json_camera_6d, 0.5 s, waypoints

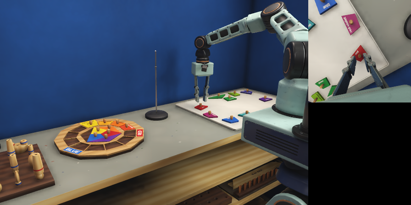R 244 -26 1355, 2 96 29, -98 8 -20, 29. Base. Camera 448, -2 -95 -30
{"arm": {"position": [0.244, -0.026, 1.355], "rotation": [0.210, 0.284, -0.936, -0.978, 0.076, -0.197], "gripper": 0.029}, "base": [0.000, 0.000, 0.000]}

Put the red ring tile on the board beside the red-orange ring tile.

{"arm": {"position": [0.243, 0.000, 1.365], "rotation": [0.210, 0.285, -0.935, -0.978, 0.076, -0.196], "gripper": 0.029}, "base": [0.000, 0.000, 0.000]}
